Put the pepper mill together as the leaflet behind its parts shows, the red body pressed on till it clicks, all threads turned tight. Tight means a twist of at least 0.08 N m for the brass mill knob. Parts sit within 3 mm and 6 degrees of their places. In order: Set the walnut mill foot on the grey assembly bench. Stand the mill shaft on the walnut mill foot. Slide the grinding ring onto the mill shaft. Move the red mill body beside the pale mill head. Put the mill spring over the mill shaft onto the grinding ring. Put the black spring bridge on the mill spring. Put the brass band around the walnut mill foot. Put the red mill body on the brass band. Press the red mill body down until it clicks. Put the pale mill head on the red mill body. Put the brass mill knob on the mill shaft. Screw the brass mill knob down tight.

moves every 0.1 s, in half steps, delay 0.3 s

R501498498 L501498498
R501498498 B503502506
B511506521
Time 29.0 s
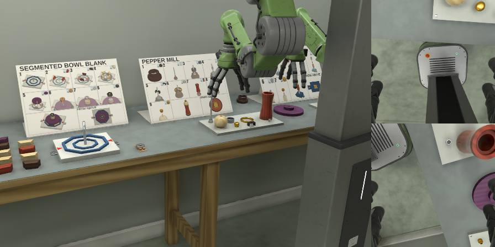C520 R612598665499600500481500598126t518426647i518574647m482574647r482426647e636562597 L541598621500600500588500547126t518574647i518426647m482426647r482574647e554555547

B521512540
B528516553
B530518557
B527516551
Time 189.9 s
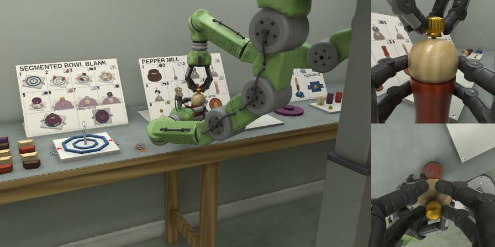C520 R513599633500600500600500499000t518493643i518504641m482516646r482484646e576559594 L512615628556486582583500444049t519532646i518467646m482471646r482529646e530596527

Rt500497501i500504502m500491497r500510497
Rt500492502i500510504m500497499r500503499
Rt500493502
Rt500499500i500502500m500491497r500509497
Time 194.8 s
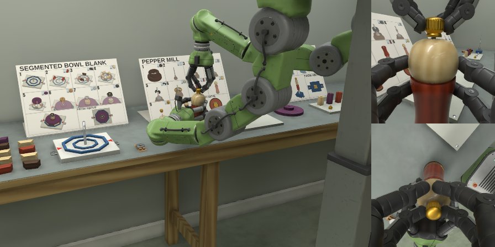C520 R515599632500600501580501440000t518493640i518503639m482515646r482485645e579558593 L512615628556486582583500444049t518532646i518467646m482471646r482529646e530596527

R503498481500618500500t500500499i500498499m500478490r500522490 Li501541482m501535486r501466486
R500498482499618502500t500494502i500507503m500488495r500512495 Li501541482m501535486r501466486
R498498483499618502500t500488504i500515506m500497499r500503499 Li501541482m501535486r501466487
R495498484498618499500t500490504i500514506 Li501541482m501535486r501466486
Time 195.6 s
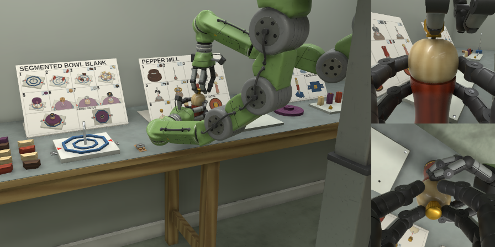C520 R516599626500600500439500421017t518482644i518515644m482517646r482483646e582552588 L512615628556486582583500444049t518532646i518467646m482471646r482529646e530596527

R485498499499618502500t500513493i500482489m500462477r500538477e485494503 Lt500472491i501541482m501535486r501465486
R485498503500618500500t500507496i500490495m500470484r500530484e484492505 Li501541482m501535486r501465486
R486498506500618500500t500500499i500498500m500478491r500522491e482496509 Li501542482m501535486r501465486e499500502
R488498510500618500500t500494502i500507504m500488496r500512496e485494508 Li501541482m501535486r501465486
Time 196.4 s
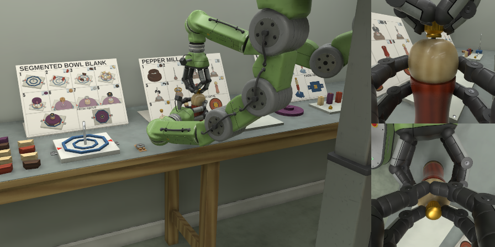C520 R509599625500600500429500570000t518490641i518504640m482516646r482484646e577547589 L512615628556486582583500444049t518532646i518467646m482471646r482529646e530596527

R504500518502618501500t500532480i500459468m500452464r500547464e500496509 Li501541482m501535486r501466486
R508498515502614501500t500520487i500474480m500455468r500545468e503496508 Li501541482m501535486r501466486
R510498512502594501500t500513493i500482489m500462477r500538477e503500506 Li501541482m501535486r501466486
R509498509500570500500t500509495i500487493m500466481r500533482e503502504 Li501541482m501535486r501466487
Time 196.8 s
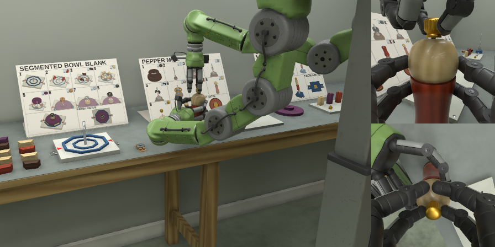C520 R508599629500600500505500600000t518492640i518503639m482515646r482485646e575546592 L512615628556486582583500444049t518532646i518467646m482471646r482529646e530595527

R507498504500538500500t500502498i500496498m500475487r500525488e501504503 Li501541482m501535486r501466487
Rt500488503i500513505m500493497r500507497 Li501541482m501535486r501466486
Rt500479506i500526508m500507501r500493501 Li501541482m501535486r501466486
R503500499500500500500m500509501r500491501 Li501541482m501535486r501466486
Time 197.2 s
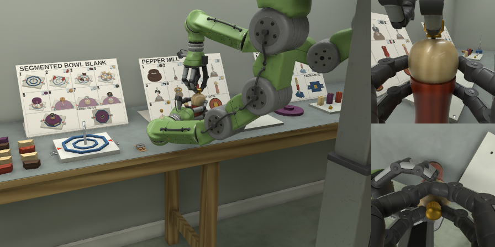C520 R509599632500600500567500575000t518492640i518503639m482515646r482485645e576546593 L512615628556486582583500444049t519532646i518467646m482471646r482529646e530595527

Rt500491503i500514504m500509501r500491501 Li501541482m501535486r501466487
Rt500499501i500504501m500504501r500495501 Li501541482m501535486r501466487
R503498499t500502500m500501500r500499500 Li501541482m501535486r501466486
Ri500499500 Li501541482m501535486r501466486
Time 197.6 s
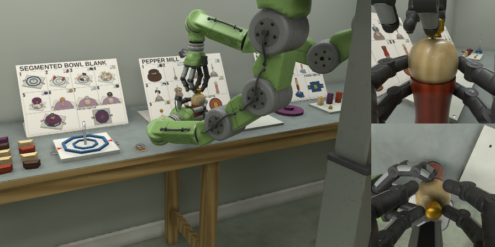C520 R509599632500600500571500571034t518474646i518523646m482520646r482480646e576546593 L512615628556486582583500444049t518532646i518467646m482471646r482529646e530596527

Rt500502500 Li501541482m501535486r501466486
Ri500498500 Li501541482m501535486r501466487
R503498499500496500500 Li501541482m501535486r501466487
R502498496500476500500t500501500 Li501541482m501535486r501466486
R499498493500452500500 Li501541482m501535486r501466486
R497500487500420500500i500499500 Li501541482m501535486r501466486
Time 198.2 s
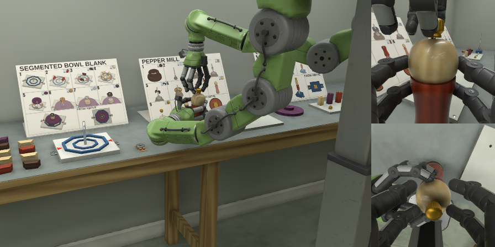C520 R509599632500600500571500571036t518474646i518526647m482524647r482476647e576546593 L512615628556486582583500444049t519532646i518467646m482471646r482529646e530596527

R497498485499396502500t500501500 Li501541482m501535486r501466487
R498500481500384500500e496528495 Li501541482m501535486r501466487e499498502
R503498481500382500500e497532494 Li501541482m501535486r501466486e499496502
R507500481500382500500 Li501541482m501535486r501466486
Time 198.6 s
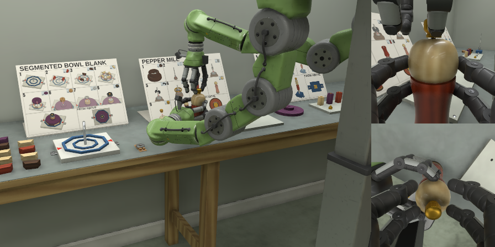C520 R509599631500600500544500590034t518475646i518525647m482524647r482476647e575547592 L512615628556486582583500444049t519532646i518467646m482471646r482529646e530596527

R511500483500384500500 Li501541482m501535486r501466487
R515500485500382500500 Li501541482m501535486r501466487
R515498488500382500500 Li501541482m501535486r501466486
R518498491500382500500 Li501541482m501535486r501466486
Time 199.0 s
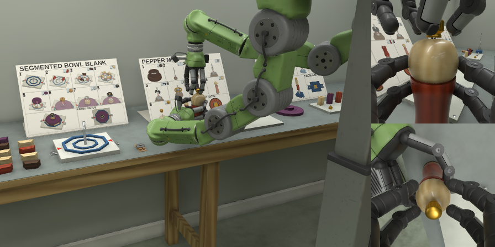C520 R509599627500600500464500593033t518476646i518524647m482524647r482476647e575553591 L512615628556486582583500444049t519532646i518467646m482471646r482529646e530595527

R519498494501382498500e509506500 Li501541482m501535486r501466487
R521500499501382498500e513492497 Li501541482m501535486r501466487e500502500
R521500502501382498500e513492500 Li501541482m501535486r501466486
R521502504499382497500e512498504 Li501541482m501535486r501466486
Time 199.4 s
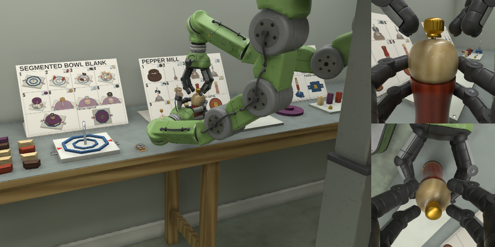C520 R512599624499600500403499524033t518476646i518524647m482524647r482476647e578559589 L512615628556486582583500444049t519532646i518467646m482471646r482529646e530595528

R518496509500382500500e509494505 Li501541482m501535486r501466487e496498503
R516498513500382500500e507498508 Li501541482m501535486r501466487
R515500515501382498500e503500508 Li501541482m501535486r501466486
R510498516501382498500e499496511 Li501541482m501535486r501466486
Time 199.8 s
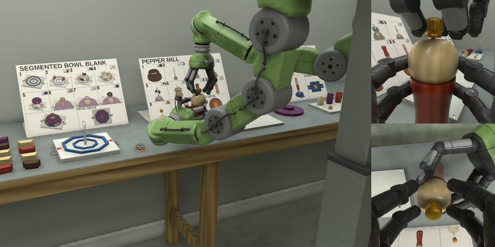C520 R515599625500600501412500453033t518476646i518524647m482524647r482476647e580558589 L512615628556486582583500444049t519532646i518467646m482471646r482529646e530595527

R505498516500382500500e497498510 Li501541482m501535486r501466487
R501498516500384500500e494498511 Li501541482m501535486r501466487
R498500517500382500500 Li501541482m501535486r501466486
R494498515500382500500 Li501541482m501535486r501466487
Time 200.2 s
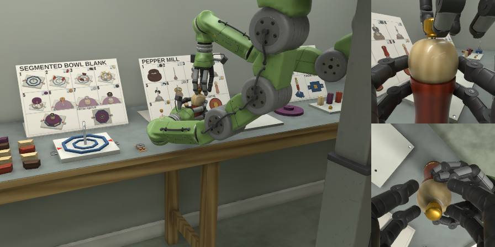C520 R517599628500600500487500401033t518476646i518524647m482524647r482476647e581558591 L512615628556486582583500444049t519532646i518467646m482471646r482529646e530595527

R493498514502382501500 Li501541482m501535486r501466487
R490498511502382501500 Li501541482m501535486r501466487
R487498507502384501500 Li501541482m501535486r501466486
R489498503500406500500 Li501541482m501535486r501466487
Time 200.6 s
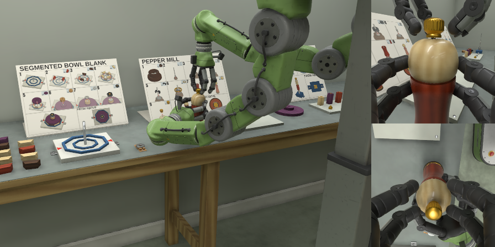C520 R516599631500600500557499418033t518476646i518524647m482524647r482476647e579558593 L512615628556486582583500444049t519532646i518467646m482471646r482529646e530596527

R493498501500432500500t500502500i500496500m500497500r500503500 Li501541482m501535486r501466487
R498500499499462502500t500508500i500491500m500491500r500508500 Li501541482m501535486r501466487
R501500498t500503500i500494499m500495499r500505499 Li501541482m501535486r502466486
R503500499502498501500t500515494i500477490m500478491r500522491 Li501541482m502535486r502466486
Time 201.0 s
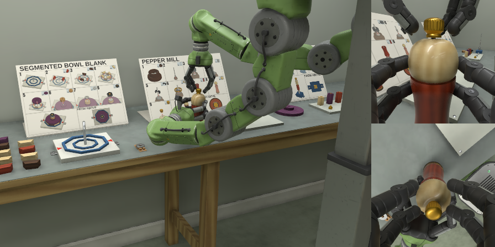C520 R513599633501600500599499488032t518476646i518524647m482524647r482476647e576559595 L512615628556486582583500444049t519532646i518467646m482471646r482529646e530596527

R503498499t500503500i500496500m500496500r500503500 Li501541482m502535486r502466487
Rt500501501i500501502m500502501r500497501 Li501541482m502535486r502466487
Rt500496502i500505503m500498500r500502500 Li501541482m502535486r502466487
Rt500512495i500482491m500477490r500522491 Li501541482m502535486r502466487
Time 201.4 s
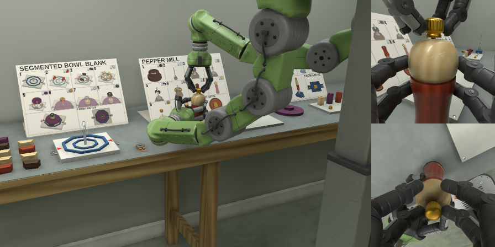C520 R513599633500600500600500499004t518488644i518508642m482516645r482483645e576559594 L512615628556486582583500444049t519532646i518467646m482471646r482529646e530596527

Rt500525486i500465477m500462477r500538478 Li501541482m502535486r502466487
Rt500525485i500466476m500459473r500541474 Li501541482m502535487r502466487
Rt500516490i500477485m500465479r500535479 Li501541482m502535487r502466487
Rt500509494i500486492m500473486r500527486 Li501541482m502535486r502466487
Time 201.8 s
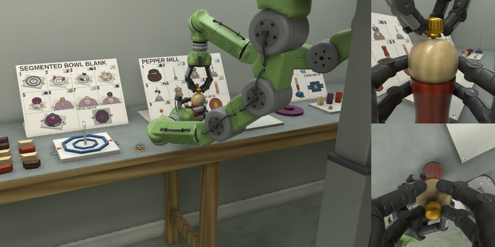C520 R513599633500600501600500499003t518488644i518508644m482516646r482483646e576559594 L512615628556486582583500444049t519532646i518467646m482471646r482529646e530596527

Rt500503498i500495497m500482492r500518492 Li501541482m502535486r502466487
Rt500496501i500505502m500492497r500509497 Li501541482m502535487r502466487
Rt500492503i500512505m500498500r500502500 Li501541482m502535487r502466487
Ri500510504 Li501541482m502535486r502466487
Rt500506497i500491495m500482492r500518492 Li501541482m502535486r502466487
Rt500522488i500471481m500465480r500535480 Lt500473491i501541482m502535486r502466487
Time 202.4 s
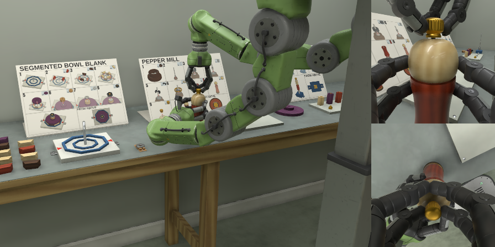C520 R513599633500600501600500499000t518489643i518504642m482516646r482483646e576559594 L512615628556486582583500444049t519532646i518467646m482471646r482529646e530596527

Rt500529481i500462470m500455467r500545467 Li501541482m502535487r502466487
Rt500520487i500473480m500458472r500542472 Li501541482m502535487r502466487
Rt500514492i500482489m500465480r500534481 Li501541482m502535486r502465486
Rt500507496i500490495m500473487r500526487 Li501541482m502535486r502465486
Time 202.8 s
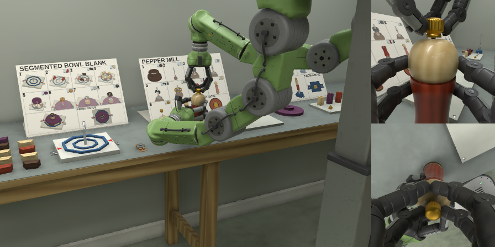C520 R513599633500600501600500499000t518492642i518502639m482515645r482484645e576560594 L512615628556486582583500444049t519532646i518467646m482471646r482529646e530596527

Rt500500499i500499500m500482493r500517493 Li501541482m502535486r502465486
Rt500494502i500508504m500492497r500508498 Li502541482m502535486r502465487
Rt500490504i500514506m500498500r500501500 Li502541482m502535486r502465487
Rt500492503i500512505m500498499 Li502541482m502535486r502465486
Rt500510496i500488493m500478490r500521490 Li502541482m502535486r502465486
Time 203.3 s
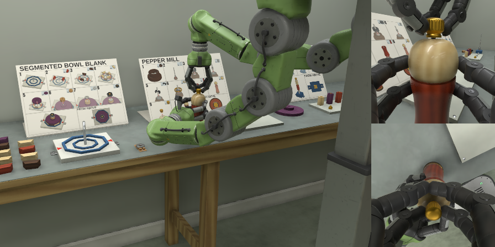C520 R513599633500600501600500499000t518490642i518502640m482516646r482484645e576560594 L512615628556486582583500444049t519532646i518467646m482471646r482529646e530596527

Rt500527486i500466477m500461476r500539477 Li502541482m502535486r502465486
Rt500531480i500460468m500453465r500547466 Li502541482m502535486r502465486
Rt500521486i500473479m500457469r500543470 Li502541482m502535486r502465486
Rt500514491i500481487m500463477r500536478 Li502541482m502535486r502465486
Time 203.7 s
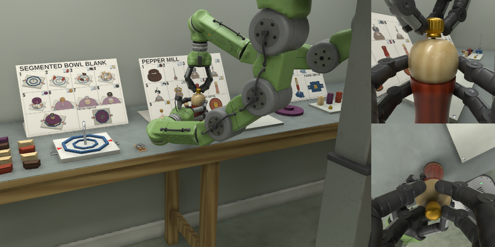C520 R513599633500600501600500499000t518490642i518504641m482515645r482484645e576559594 L512615628556486582583500444049t519532646i518467646m482471646r482529646e530596527

Rt500508496i500489494m500471485r500529486 Li502541482m502535486r502465486
Rt500501499i500497499m500479491r500520491 Li502541482m502535486r502465486
Rt500495502i500506504m500489496r500511496 Li502541482m502535486r502465486
Rt500489504i500515507m500498500r500502500 Li502541482m502535486r502465486
Li502541482m502535486r502465486
Rt500508496i500490494m500478490r500521490 Li502541482m502535486r502465486
Rt500526486i500466477m500461476r500539476 Li502541482m502535486r502465486
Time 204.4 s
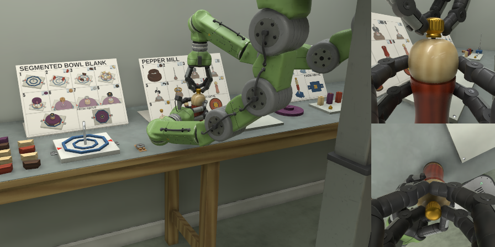C520 R513599633500600501600500499000t518489642i518503640m482516646r482484646e576559594 L512615628556486582583500444049t519532646i518467646m482471646r482529646e530596527

Rt500531481i500459468m500453465r500547466 Li502541482m502535486r502465486
Rt500520488i500473480m500457469r500543470 Li502541482m502535486r502465486
Rt500514492i500482488m500463477r500536478 Li502541482m502535486r502465486
Rt500508495i500490494m500471484r500529485 Li502541482m502535486r502465486
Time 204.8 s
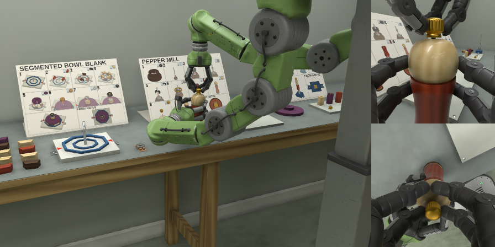C520 R513599633500600501600500499000t518492640i518501638m482515645r482484645e576559594 L512615628556486582583500444049t519532646i518467646m482471646r482529646e530596527

Rt500501499i500498499m500479491r500520491 Li502541482m502535486r502465486
Rt500494502i500507504m500489496r500511496 Li502541482m502535486r502465486
Rt500488505i500515507m500498500r500501500 Li502541482m502535486r502465486
Rt500490504m500498499 Li502541482m502535486r502465486
Rt500509496i500490494m500478490r500521491 Li502541482m502535486r502465486
Rt500527486i500466477m500461476r500539477 Li502541482m502535486r502465486
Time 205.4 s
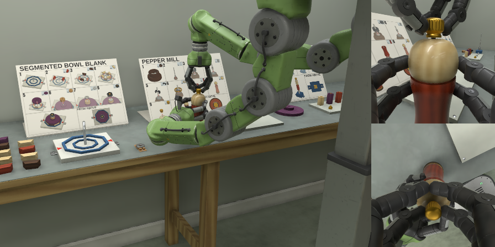C520 R513599633500600501600500499002t518487642i518505641m482516646r482484646e576559594 L512615628556486582583500444049t519532646i518467646m482471646r482529646e530596527

Rt500532480i500459468m500453465r500547466 Li502541482m502535486r502465486
Rt500520487i500474480m500457469r500543469 Li502541482m502535486r502465486
R504498500500504500500t500513492i500482488m500463477r500537477 Li502541482m502535486r502465486
R507498499500524500500t500507496i500490495m500471485r500529485 Li502541482m502535486r502465486
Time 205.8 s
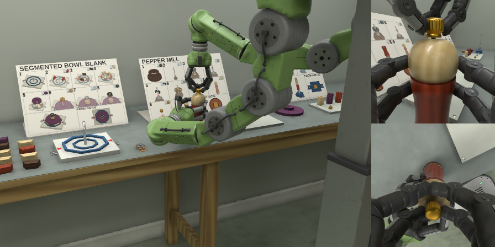C520 R513599633500600501600500499000t518492640i518502638m482515645r482484645e576559594 L512615628556486582583500444049t519532646i518467646m482471646r482529646e530596527

R510498498499548502500t500501500i500498500m500479491r500520491 Li502541482m502535486r502465486
R514498494499580502500t500494502i500507504m500489496r500511496 Li502541482m502535486r502465486
R518498491500604500500t500488504i500515507m500498499r500501500 Li502541482m502535486r502465486
R517498489498616499500 Li502541482m502535486r502465486
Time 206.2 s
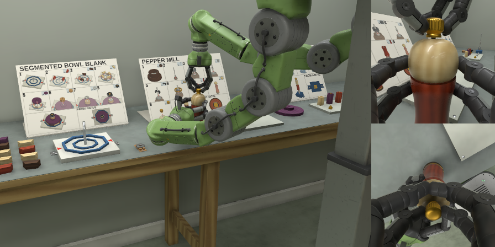C520 R513599633500600501598500483000t518491641i518502639m482515646r482484645e577559594 L512615628556486582583500444049t519532646i518467646m482471646r482529646e530596527

R515500488498618499500t500508496i500490494m500478490r500521490 Li502541482m502535486r502465486
R513500484500618500500t500527486i500466477m500461476r500539476 Li502541482m502535486r502465486
R509498482500618500500t500532481i500460468m500453466r500547466 Li502541482m502535486r502465486
R505498482500618500500t500520489i500474481m500457470r500544470 Li502541482m502535486r502465486
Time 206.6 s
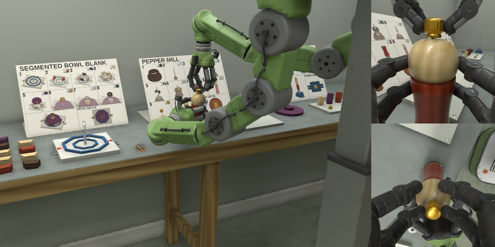C520 R516599631500600500557500418012t518483643i518511644m482516646r482483646e580558592 L512615628556486582583500444049t519532646i518467646m482471646r482529646e530596527

R502498483497618501500t500513493i500482489m500464478r500537478 Li502541482m502535486r502465486
R498498483499618502500t500507496i500490495m500471485r500529485 Li502541482m502535486r502465486
R495498484500618500500t500500499i500498500m500480491r500520491e498480490 Li502541482m502535486r502465486
R491498486500618500500t500494502i500507503m500489496r500511496e493484496 Li502541482m502535486r502465486
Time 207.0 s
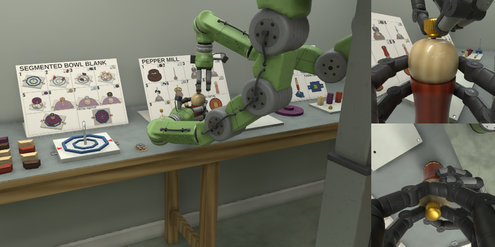C520 R517599628500600500477500403000t518492640i518502638m482515645r482484645e582554589 L512615628556486582583500444049t519532646i518467646m482471646r482529646e530596527

R488498489500618500500t500488505i500515507m500498500r500501500e488484501 Li502541482m502535486r502465486
R487498491499618502500t500490504i500514506e487492503 Li502541482m502535486r502465486
R487498495499618502500t500508497i500490495m500479491r500521491e486494506 Li502541482m502535486r502465486
R487500500499618502500t500527486i500466477m500461476r500539476e486492506 Lt499472491i502541482m502535486r502465486
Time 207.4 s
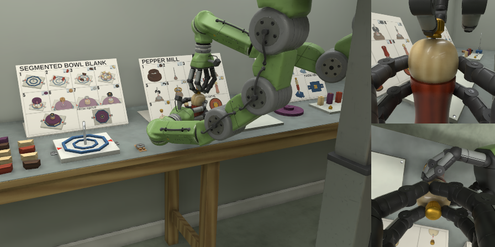C520 R515599625500600501412500453007t518485643i518508642m482516646r482483646e581550588 L512615628556486582583500444049t519532646i518467646m482471646r482529646e530595527

R485500503500618500500t500532481i500459468m500453465r500547466e484490505 Li502541482m502535486r502465486
R486498506500618500500t500520488i500474481m500456469r500543470e485492508 Li502541482m502535486r502465486
R488498510499618502500t500513492i500482489m500463477r500536478e486492509 Li502541482m502535486r502465486
R491498513501618503500t500507496i500490495m500471485r500529485e487496511 Li502541482m502535486r502466486e499498502
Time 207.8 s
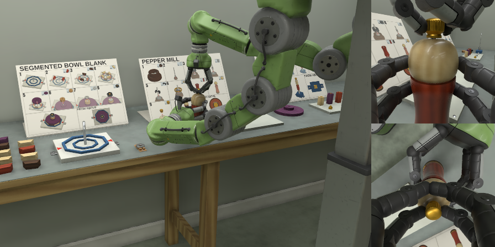C520 R511599625500600500406500534000t518492640i518501638m482515645r482485645e579548588 L512615628556486582583500444049t518532646i518467646m482471646r482529646e530595527

R494498515500618500500t500500499i500498499m500479490r500520491e491492509 Li502541482m502535486r502466486
R498498517500618500500t500494502i500507504m500489496r500511496e493492510 Li502541482m502535487r502466487
R501498516499618502500t500489504i500516507m500498499r500501500e496498512 Li502541482m502535487r502466487
R505500516502618501500i500514506e500498509 Li502541482m502535486r502466486
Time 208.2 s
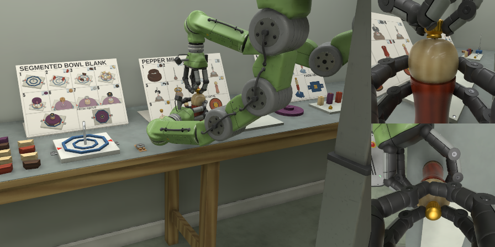C520 R509599627500600500453500589000t518491641i518502639m482515645r482484645e577547590 L512615628556486582583500444049t518532646i518467646m482471646r482529646e530596527

R508498515502614501500t500508497i500490495m500478491r500521491e500502509 Li502541482m502535486r502466486e497496501
R509500514500596500500t500526486i500466477m500461476r500539476e503500508 Lt500473491i502541482m502535487r502466487
R509500509500570500500t500530482i500461470m500455468r500544469 Li502541482m502535487r502466487
R507498504500538500500t500513492i500481486m500466479r500534480 Li502541482m502535486r502466486
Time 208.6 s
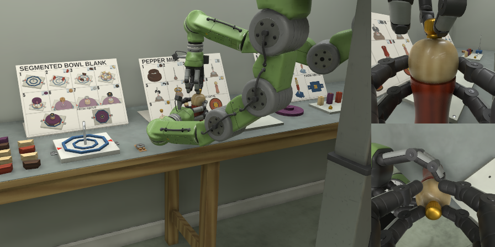C520 R509599630500600500535500594018t518481644i518514645m482517646r482483646e575546592 L512615628556486582583500444049t518532646i518467646m482471646r482529646e530596527

Rt500495502i500506503m500489495r500512495 Lt500472491i502541482m502535486r502465486
Rt500481506i500525509m500507501r500494501 Li501541482m502535486r502465486
Rt500480506i500527509m500509501r500491501 Li501541482m502535486r502465486
Rt500487503i500520505m500509501r500491501 Li501541482m502535486r502465486
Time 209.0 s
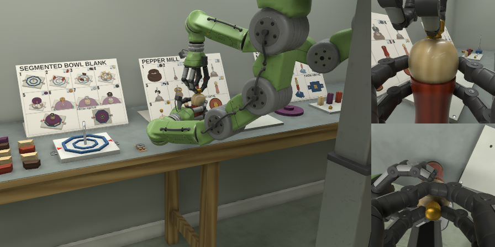C520 R510599632500600500571500571000t518491640i518502638m482515645r482484645e576545593 L512615628556486582583500444049t518532646i518467646m482471646r482529646e530595527

Rt500497501i500507501r500495501 Li501541482m502535486r502465486
Rm500502500 Li501541482m501535486r501466486
Rt500502500i500499500m500499500r500501500 Li501541482m501535487r501466487
Rt500502500r500501500 Li501541482m501535487r501466487
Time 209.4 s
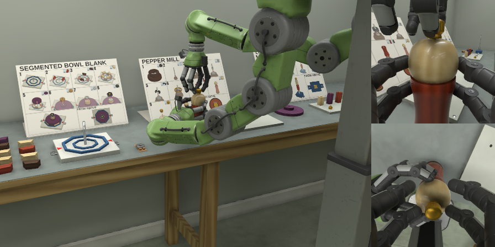C520 R510599632500600500571500571039t518472646i518527647m482524646r482476646e576545593 L512615628556486582583500444049t518532646i518467646m482471646r482529646e530595527

Ri500498500 Li501541482m501535486r501466486
R503500499500498500500 Li501541482m501535486r501466486
R500500496500478500500 Lt500473491i501541482m501535487r501466487
R499498493500452500500t500501500i500499500 Li501541482m501535487r501466487
R497498489500420500500 Li501541482m501535486r501466486
R497498485500396500500i500499500 Lt500472491i501541482m501535486r501465486
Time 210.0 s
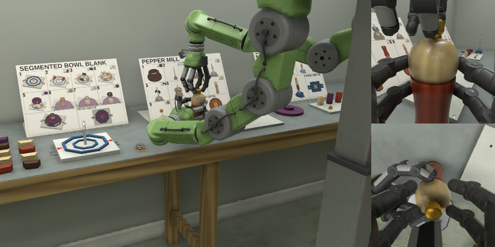C520 R509599632500600500566500575035t518474646i518525647m482524646r482476647e576545593 L512615628556486582583500444049t518532646i518467646m482471646r482529646e530595527

R498498481499384502500e497530494 Li501541482m501535486r501465486e499498502
R503500481500382500500 Li501541482m501535486r501465486
R508500484500382500500 Li501541482m501535486r501465486
R511500483500382500500 Li501541482m501535486r501465486
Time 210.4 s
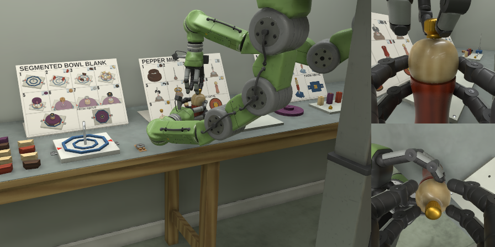C520 R508599629500600500515500599033t518475646i518525646m482524646r482476647e575547592 L512615628556486582583500444049t518532646i518467646m482471646r482529646e530595527

R515498485500382500500 Li501541482m501535487r501466487
R516500486500382500500e505530496 Li501541482m501535487r501466487e499498502
R518500491500384500500e506522497 Li501541482m501535487r501466487
R519500494500382500500e510510498 Li501541482m501535486r501466486
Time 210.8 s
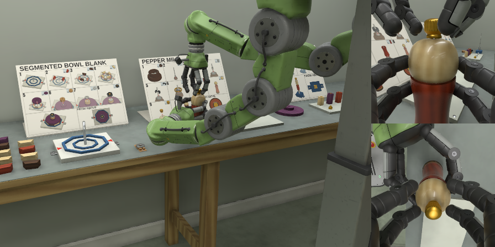C520 R510599625500600501428499570033t518475646i518524646m482524646r482476647e576555590 L512615628556486582583500444049t518532646i518467646m482471646r482529646e530595527

R521498499501382498500e512496499 Lt500473491i501541482m501535487r501466487e500506500
R521500502501382498500e512496499 Li501541482m501535487r501466487
R520500506501384498500e510498503 Li501541482m501535487r501466487
R518498509500382500500e507498508 Li501541482m501535486r501465486
